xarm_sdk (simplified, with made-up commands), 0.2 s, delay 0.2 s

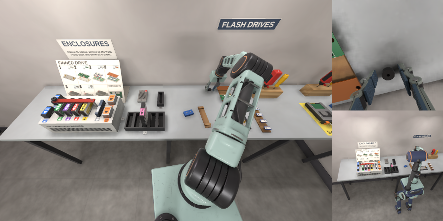R 659 -345 25, 24 -3 -97, 15 99 0, 49. Base. Head -9 53. Camera -6 124 688, 60 -9 -79, -15 -99 0
arm.set_servo_cartesian([659.4, -345.1, 24.7, 180.0, 13.8, 171.5])
arm.set_gripper_position(302)
base.move(0.0, 0.0, 0.0)
head.move(-8.8, 52.6)

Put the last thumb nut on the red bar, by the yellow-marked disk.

arm.set_servo_cartesian([660.3, -345.0, 24.4, 180.0, 14.0, 171.5])
arm.set_gripper_position(55)
base.move(0.1, 0.1, 0.0)
